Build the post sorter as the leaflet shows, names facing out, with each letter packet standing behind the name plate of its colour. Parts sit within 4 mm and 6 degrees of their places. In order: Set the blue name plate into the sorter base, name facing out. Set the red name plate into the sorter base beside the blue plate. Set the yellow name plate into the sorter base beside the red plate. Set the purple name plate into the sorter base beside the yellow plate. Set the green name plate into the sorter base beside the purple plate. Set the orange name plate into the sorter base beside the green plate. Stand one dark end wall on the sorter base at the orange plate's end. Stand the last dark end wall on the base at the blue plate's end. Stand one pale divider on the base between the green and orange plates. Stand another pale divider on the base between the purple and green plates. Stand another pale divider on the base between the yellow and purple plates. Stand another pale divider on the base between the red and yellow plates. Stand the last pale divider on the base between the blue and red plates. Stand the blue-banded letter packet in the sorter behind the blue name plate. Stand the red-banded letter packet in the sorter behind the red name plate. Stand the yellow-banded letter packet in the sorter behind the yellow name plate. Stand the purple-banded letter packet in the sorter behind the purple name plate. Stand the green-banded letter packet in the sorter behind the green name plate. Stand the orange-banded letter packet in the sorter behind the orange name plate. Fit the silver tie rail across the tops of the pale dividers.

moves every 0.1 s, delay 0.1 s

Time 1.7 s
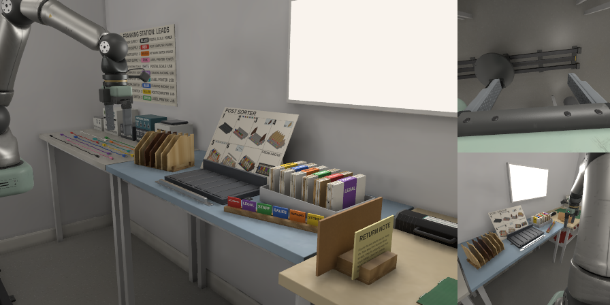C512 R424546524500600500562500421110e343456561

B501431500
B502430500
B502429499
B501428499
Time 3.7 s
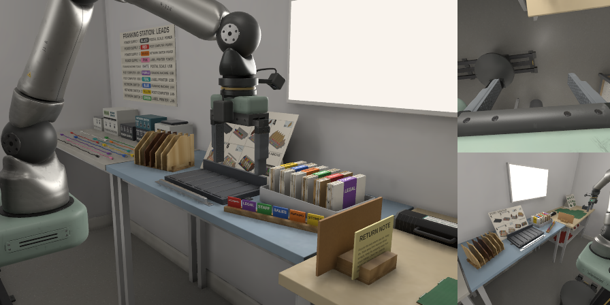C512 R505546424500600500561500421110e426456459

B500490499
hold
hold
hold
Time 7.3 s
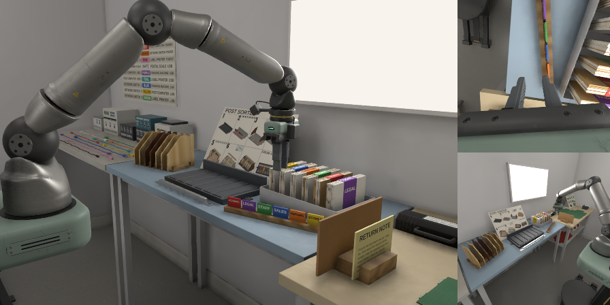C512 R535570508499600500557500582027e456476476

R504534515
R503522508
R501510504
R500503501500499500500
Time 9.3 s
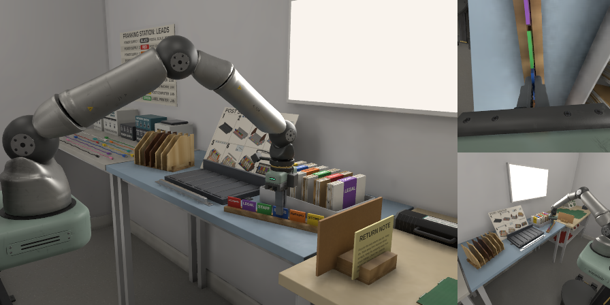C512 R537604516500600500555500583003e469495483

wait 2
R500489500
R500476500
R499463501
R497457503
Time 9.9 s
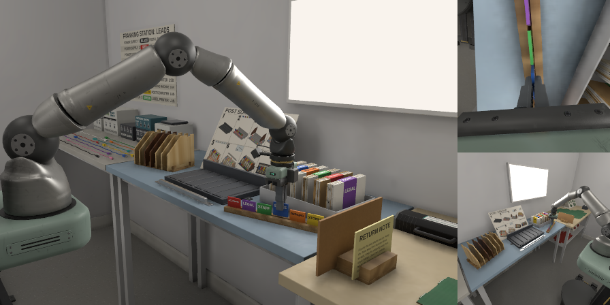C512 R537599516500600500555500583003e468492483

R490462510500501500500
R482474519500502500500
R473487530500502500500
R467495536500503500500
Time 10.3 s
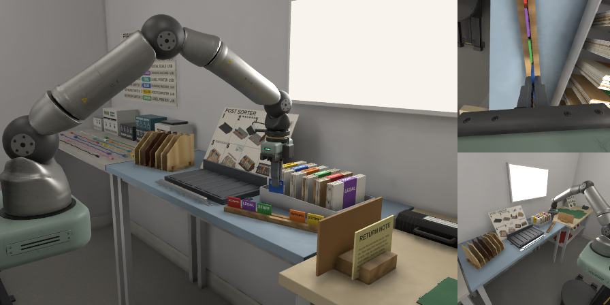C512 R532583521500600500556500583003e461482484

R464499540500504501500
R463500541500504501500
R463500540500503500500
R463500540500503500500
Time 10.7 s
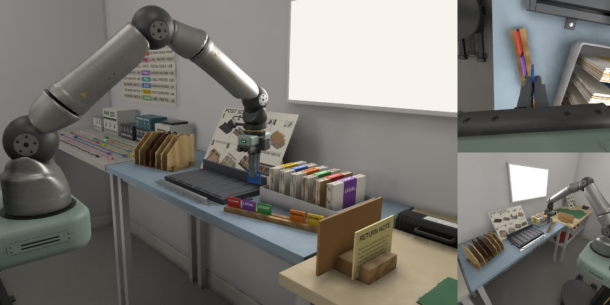C512 R517582538500600500561500579003e454477492

R464500540500503500500
R463500540500503500500
R463500540500504500500
R463500540500504501500
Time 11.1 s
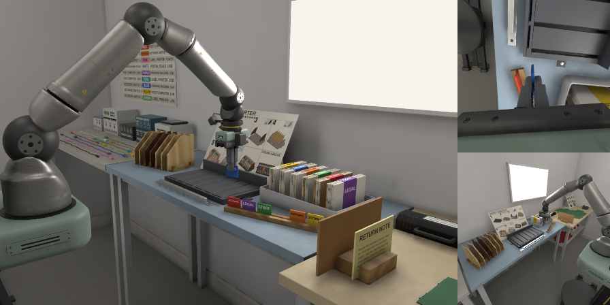C512 R500581556500600500564500576003e447474501

R463500541501503501500
R463500540501503500500
R464500540500504500500
R463499541500504500500
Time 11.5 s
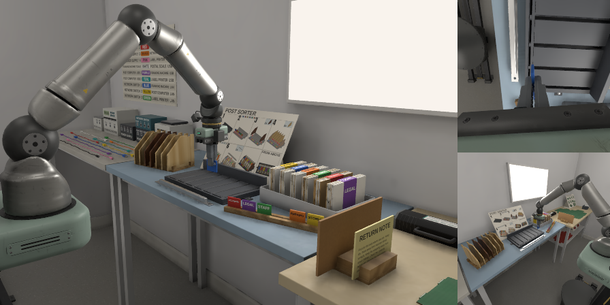C512 R483582574500600500569500573003e441474511

R463500540500503500500
R463500540500503500500
R463500540500503500500
R463501540500504500500
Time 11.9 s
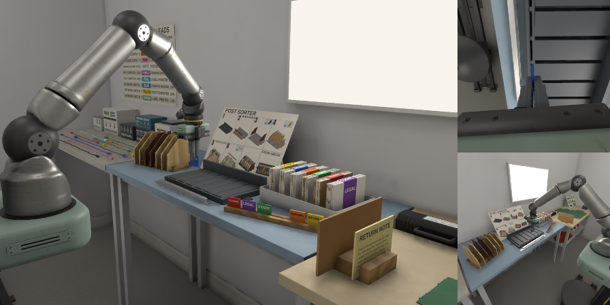C512 R467581592500600500573500569003e434476522

R464505539501504500500
R466512537501503500500
R473523530500502500500
R482531521500501500500
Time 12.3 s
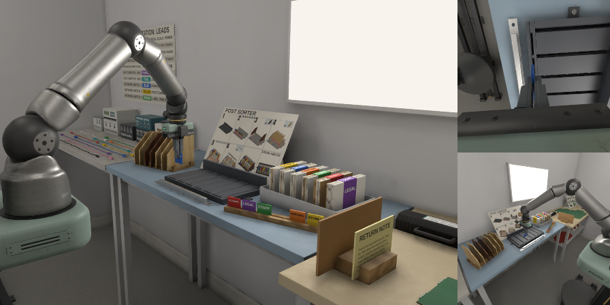C512 R451584610500600500576500565003e428482533

R491529511
R496522504501501500500
R499512501
R500504500
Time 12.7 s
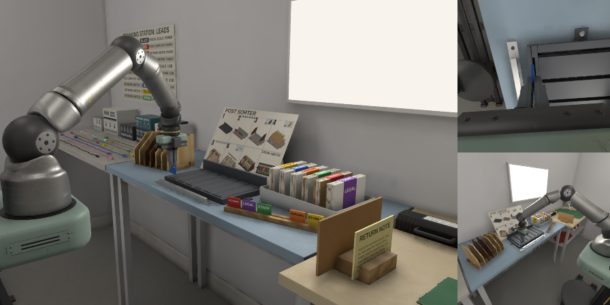C512 R445596616500600500577500563003e426490541

hold
hold
hold
R500502501
R499504503499500500500
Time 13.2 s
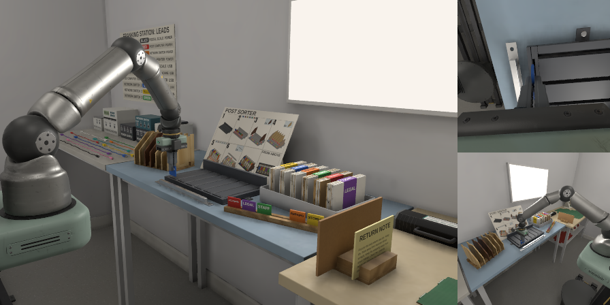C512 R445597616500600501577500563003e427491541

R499504503
R499503502
R500503501
R500504500
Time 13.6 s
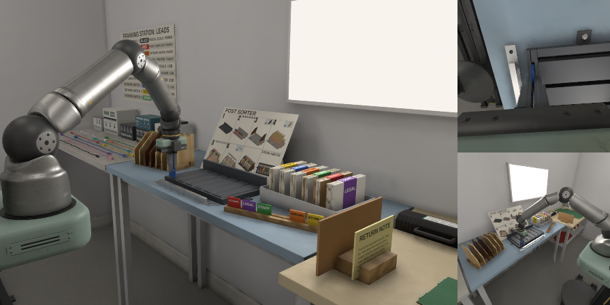C512 R445599617500600500577500563003e426493542

R500505500
R500506500
R500506500
R500505500
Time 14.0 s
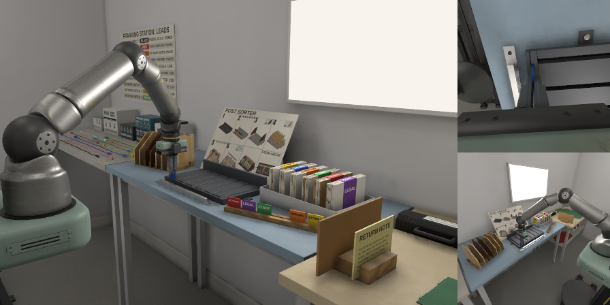C512 R445601617500600500577500563003e427494543

R500505500
R500505500
R500503500
R500501500
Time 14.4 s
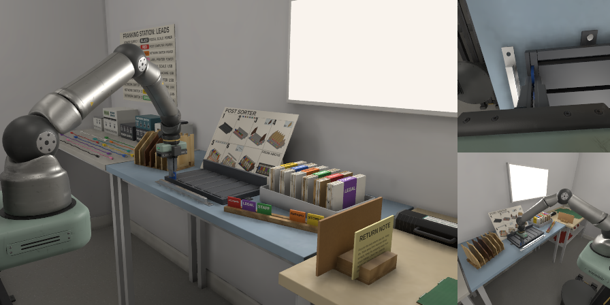C512 R445604617500600500577500563003e427495544

hold
hold
R500500500500500500523
hold
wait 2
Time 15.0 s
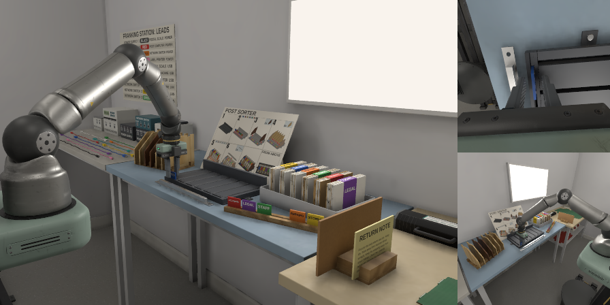C512 R445604617500600500577500563026e427495544

R501496499
R503486497
R507480490500499500500
R514482479500497500500
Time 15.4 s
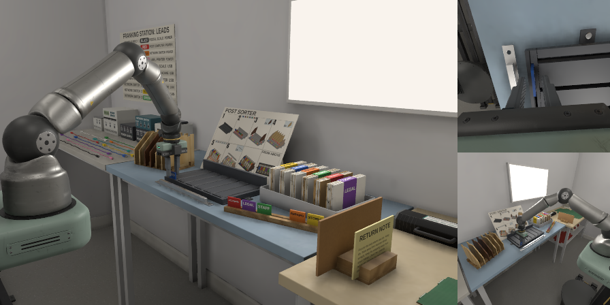C512 R446601616500600500577500563026e427493542

R523488470500496500500
R529495462500496500500
R531499458500496500500
R532500457500495500500
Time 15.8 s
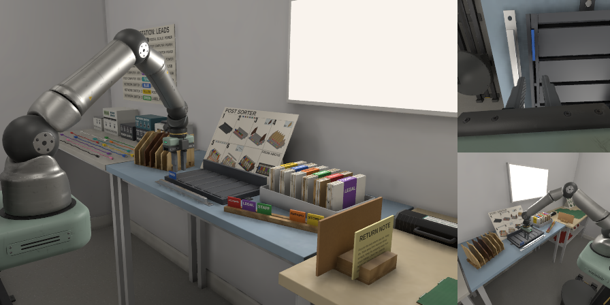C512 R455595604500600500574500567026e432485533

R532500457500495500500
R532500457499495500500
R532500457499495500500
R532500457500496500500
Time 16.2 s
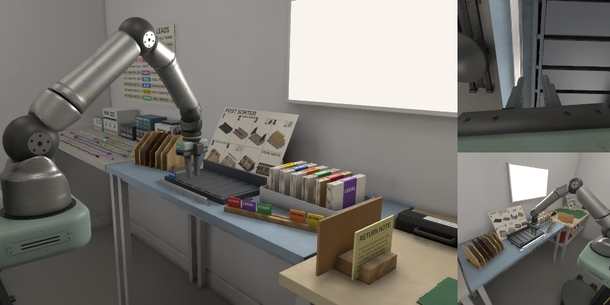C512 R469595584500600500569500573026e439479521

R532500456500496500500
R532500457500495500500
R532500457500495500500
R532500457500495500500
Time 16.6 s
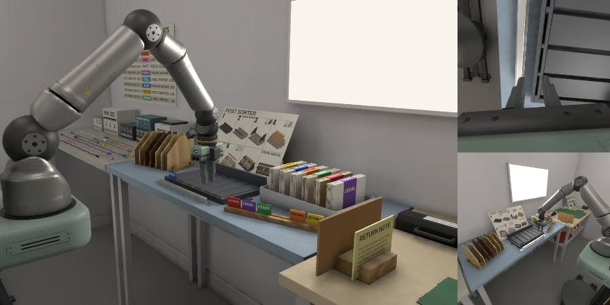C512 R484595565500600500563500577026e446476509

R532500458500496500500
R531500459499496500500
R526500465499496500500
R518500475500497500500
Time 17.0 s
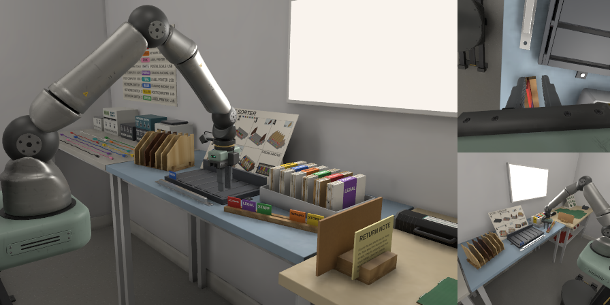C512 R498595546500600500558500582026e452476497

R511500485
R505500494
hold
R500500500
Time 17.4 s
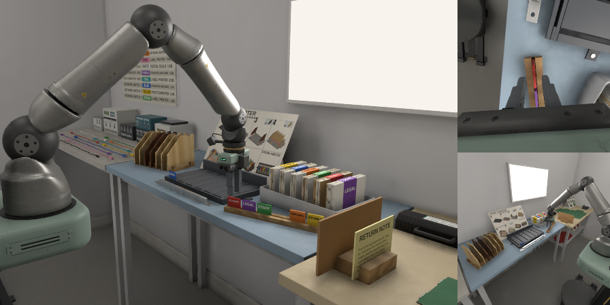C512 R503595538500600500555500583026e454477492

hold
R500504500
R500513500
R500518501500501500500
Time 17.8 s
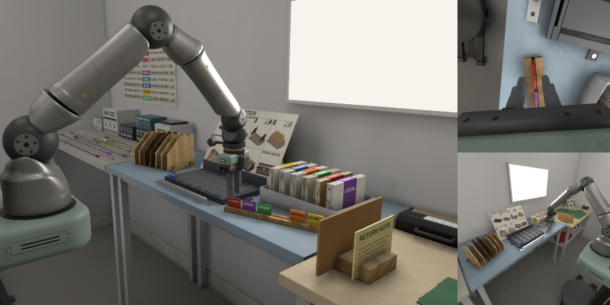C512 R503597538500600500555500583026e454477492

R500518501
R500514500
R500508500
R500503500
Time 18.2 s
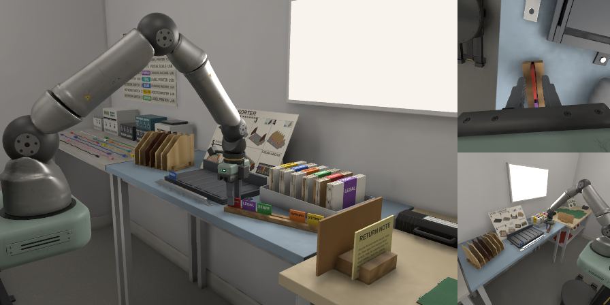C512 R504604538500600500556500583026e457481494

R500501500
R500501500500500500474e498500504
hold
hold
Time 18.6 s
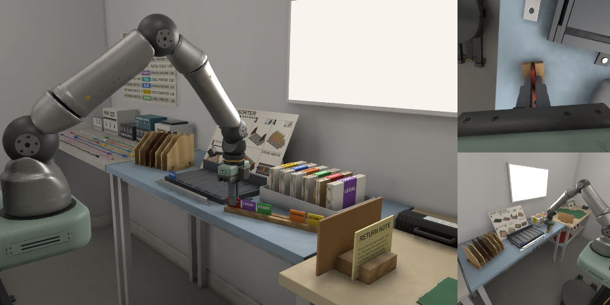C512 R503604539500600500556500583003e457481495

hold
hold
hold
R500489501
R498477503500501500500
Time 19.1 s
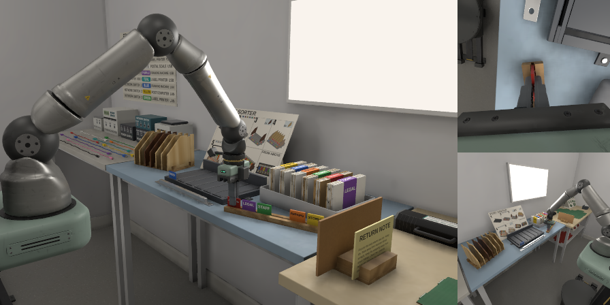C512 R503604539500600500556500583003e457481495

R493467509500502500500
R487465517500502500500
R479472528500503500500
R473482537500504501500
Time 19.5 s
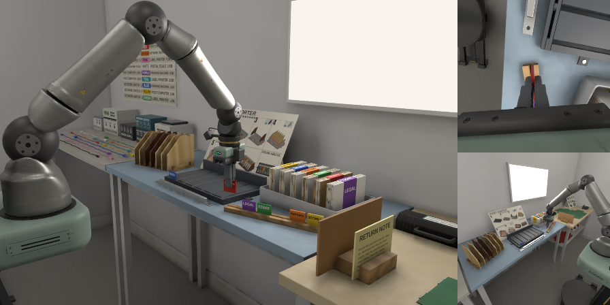C512 R499590544501600500559499581003e450474494

R470492542500505501500
R469498543500505500500
R468500544500505500500
R468500543500505500500
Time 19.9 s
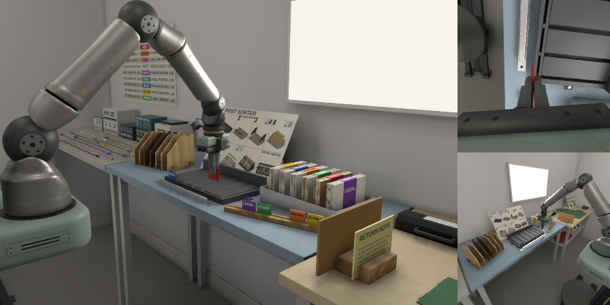C512 R486586563500600500564500576003e444472504

R468501543500505500500
R468500544500505500500
R468500544500505500500
R468501543500505500500
